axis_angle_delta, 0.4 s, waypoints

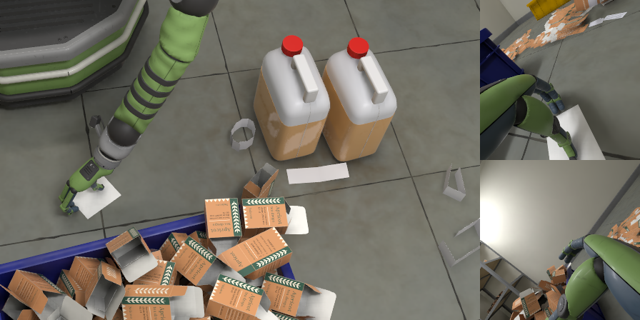R 644 -251 281, 52 85 9, 83 -53 20, 118, tips 15 -28 141, 23 110 144, 6 110 144. L 564 73 17, -2 -2 -100, -49 87 0, 66, tips 15 0 145, 23 -81 144, 6 -81 144. Camera 1466 59 1765, -46 20 -86, 23 97 10

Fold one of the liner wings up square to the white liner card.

right position: 0.0 0.0 0.0; rotation: -0.01 -1.00 0.06 0.1
left position: 0.1 0.0 -0.8; rotation: 0.42 -0.36 0.83 0.2; gripper: 6.4; thumb: -0.1 -0.1 -0.1; index: 0.0 0.0 0.1; middle: 0.0 0.0 0.0
